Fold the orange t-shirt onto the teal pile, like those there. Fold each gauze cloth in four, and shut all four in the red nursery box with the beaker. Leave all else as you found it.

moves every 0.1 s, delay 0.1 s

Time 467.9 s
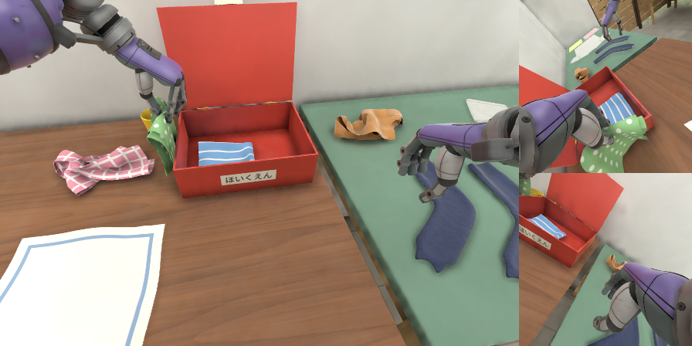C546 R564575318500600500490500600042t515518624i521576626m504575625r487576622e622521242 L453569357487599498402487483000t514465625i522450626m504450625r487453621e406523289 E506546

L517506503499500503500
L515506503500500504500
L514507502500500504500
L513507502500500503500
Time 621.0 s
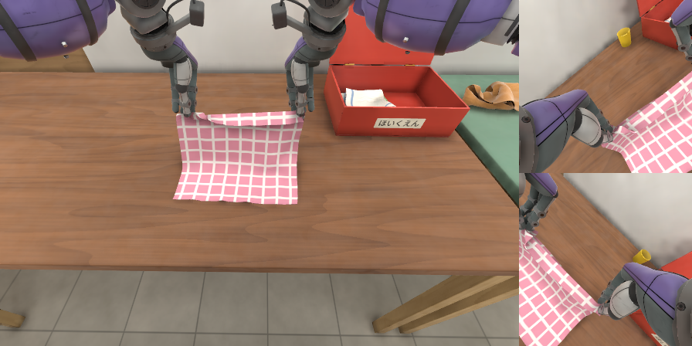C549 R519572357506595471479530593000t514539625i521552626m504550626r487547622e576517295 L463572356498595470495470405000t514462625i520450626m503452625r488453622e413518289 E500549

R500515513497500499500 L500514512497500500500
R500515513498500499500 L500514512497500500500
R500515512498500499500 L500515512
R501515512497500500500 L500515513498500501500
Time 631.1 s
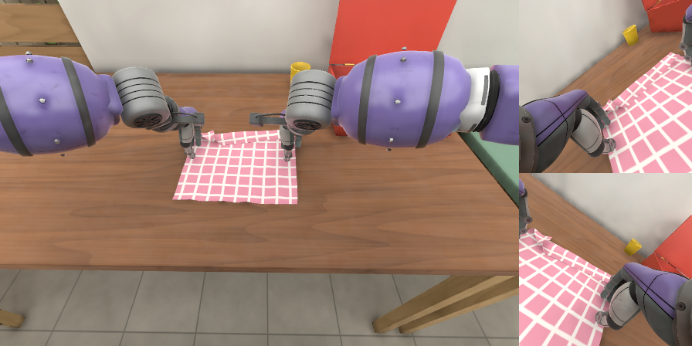C549 R515599355500600500503500600026t515526624i521567626m504568625r488568622e580532295 L459600356500600500497500400026t515474624i521433625m504433625r487432621e403532283 E500549

R500508501 L500508500
R500506500 L500506500
R500504500 L500504500
R500504500 L500504500
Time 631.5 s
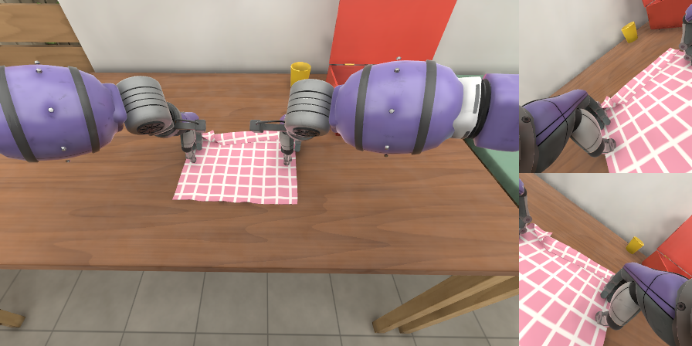C549 R515602355500600500503500600026t515526624i521567626m504568625r488568622e579534295 L459603356500600500497500400026t515474624i521433625m504433625r487432621e404533283 E500549

L500503500
R500503500
Lt500497500r500505500
Ri500501500 L500503500t501493499i500503500m500501500
Lt501491498i499504499m500502499
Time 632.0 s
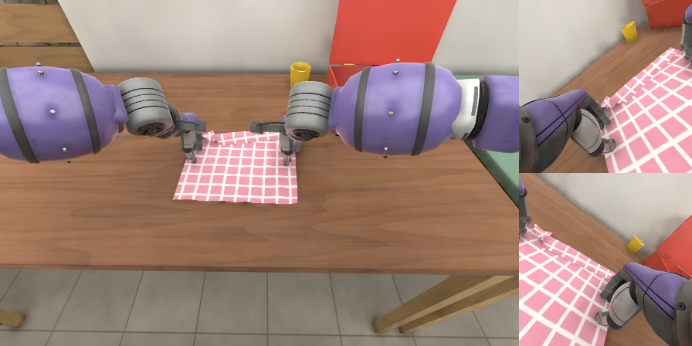C549 R515603355500600500503500600025t515526624i521567625m504567625r488568622e579535295 L459603357500600501497501400026t515474624i521433625m504433625r487433621e404534284 E500549

Rt500500501 Lr500502500
Lt500498500i500502500m500502500r500502500
Lt500502501i500500501m500500501
Rt500504500i500496500m500496500r500495500 Lt500499500i500501500m500501500
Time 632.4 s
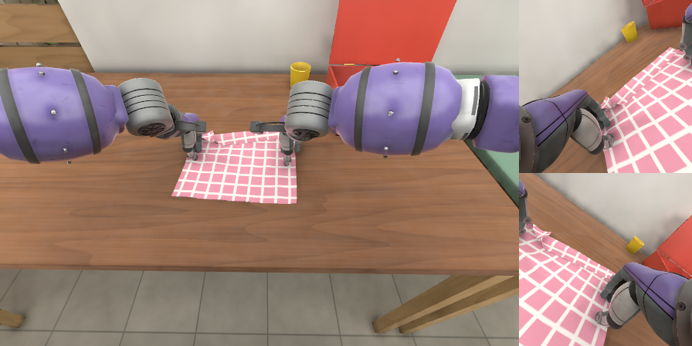C549 R515603355500600500503500600025t515526624i521567625m504567625r488568622e579534295 L460603357500600501497501400016t516466622i520436624m504434624r487437621e404534284 E500549

Rt500506500 Lt500493498i500504499m500503500r500501500
Ri500495500m500495500r500495500 Lt500492498i500505499r500502500
Rt500507499i500495500m500495500r500495500 Lm500503500
Rt501507499i500495500m500495500r500495500 Lt500496499m500503500
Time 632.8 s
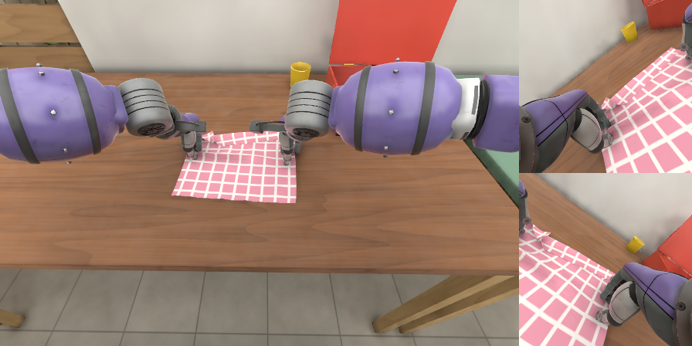C549 R515603355500600500503500600019t514530625i521563625m504563625r488563622e579534295 L460603357500600501497501400009t516462622i521439624m504437624r487439621e404534284 E500549

Ri500495500m500495500r500495500 Lt500497500i500503500r500502500
Rt500504500i500495500m500495500r500495500 Lm500502500
Rt500504500i500495500m500495500r500495500 Lt500497499i500503499m500502500r500502500
Ri500495500m500495500r500495500 Lt501496499i500503499m500503500r500502500
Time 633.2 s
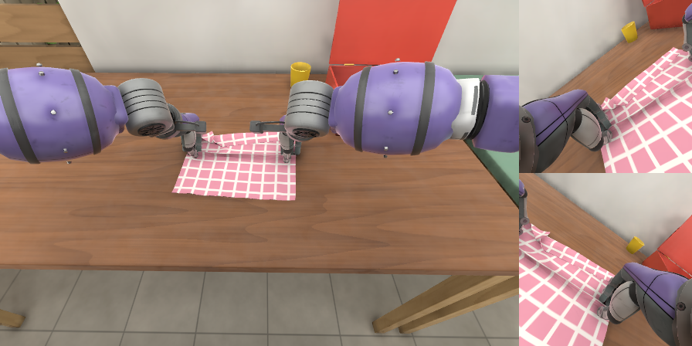C549 R515603355500600500503500600008t515535624i521558625m504558625r488558622e579534295 L460603357500600501497501400003t516459621i521441624m504439624r487441621e404534283 E500549

Rt500504500i500494500m500495500r500495500 Li500503499r500502500
Rt500505500i500494499m500495500r500495500
Ri500494499m500495500r500494500 Lt500496499i500503499r500501500
Rt500503499i500494498m500494499 Li500504499m500501500r500501500
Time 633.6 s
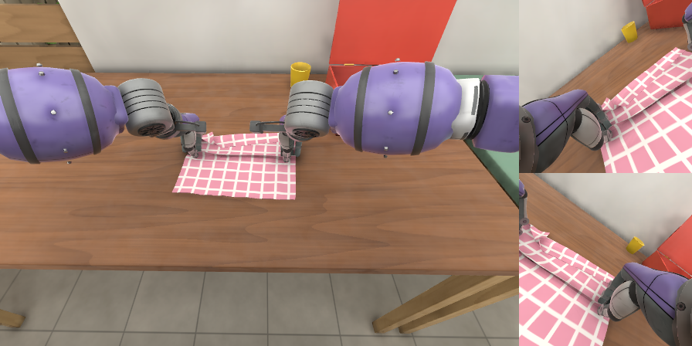C549 R515603355500600500503500600000t515538625i521552626m504552626r488551622e579534295 L460603357500600501497501400001t516458622i521442624m504442624r487443621e404534284 E500549

Rt501507498i499495498m500498499
Rt501512496i499492497m500497498 Lr500501500
Rt502518494i499490496m501496497 Lt500496499m500502500
Ri499489496
Lr500501500
